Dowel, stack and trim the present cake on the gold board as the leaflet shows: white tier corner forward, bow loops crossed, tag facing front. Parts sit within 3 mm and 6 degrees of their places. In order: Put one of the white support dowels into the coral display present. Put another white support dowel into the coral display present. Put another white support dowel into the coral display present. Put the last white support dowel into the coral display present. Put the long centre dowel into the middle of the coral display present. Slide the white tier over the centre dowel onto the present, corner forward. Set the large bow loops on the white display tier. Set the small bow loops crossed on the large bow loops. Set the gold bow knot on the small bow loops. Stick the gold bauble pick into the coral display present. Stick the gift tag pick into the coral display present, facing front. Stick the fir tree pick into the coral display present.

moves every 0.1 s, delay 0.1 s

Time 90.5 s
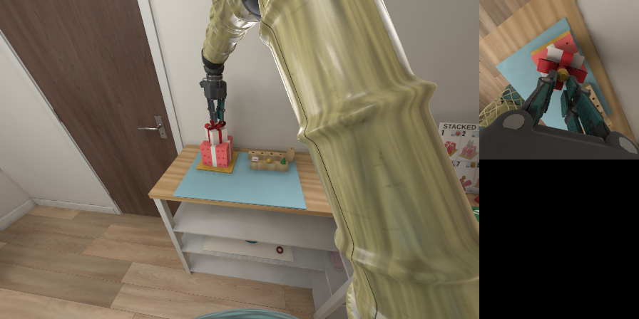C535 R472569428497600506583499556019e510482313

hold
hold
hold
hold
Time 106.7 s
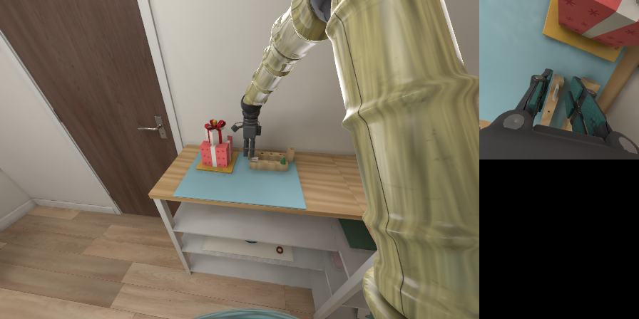C535 R510609418500600500513500599035e534482322

R501515500
R501518499
R501515500
R500509500
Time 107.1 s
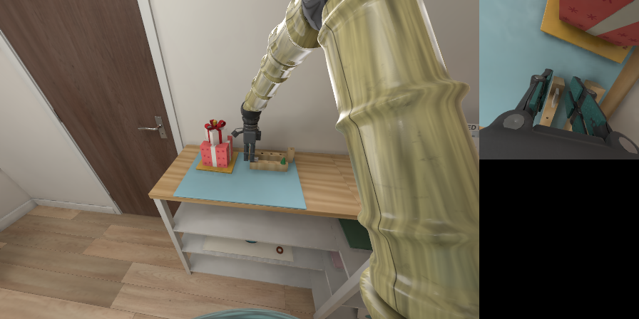C535 R510616418501600501512499599035e533484325

R500503500
hold
R500500500500500500465
hold
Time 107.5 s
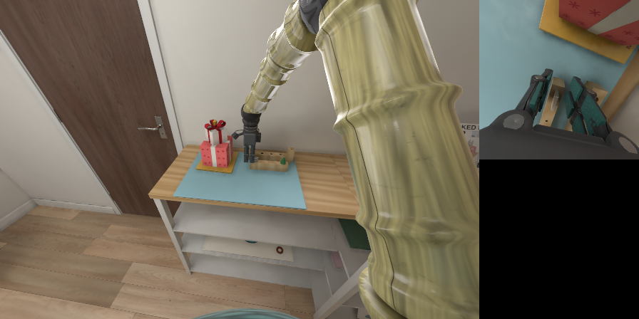C535 R510617418501600501512499599033e533485325

hold
hold
hold
hold
hold
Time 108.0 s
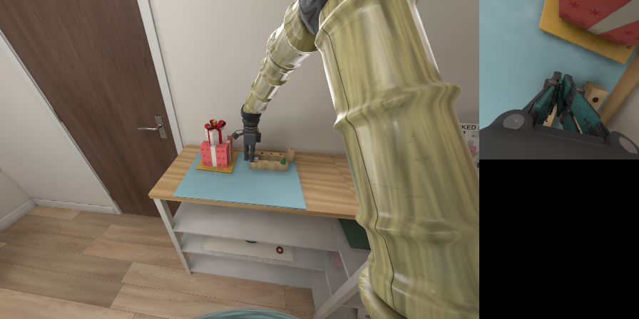C535 R510617418501600501512499599005e533485325

hold
R500494499e504498498
R500487499e505495495
R500476499e504491490
R499468500500498500500e505488488
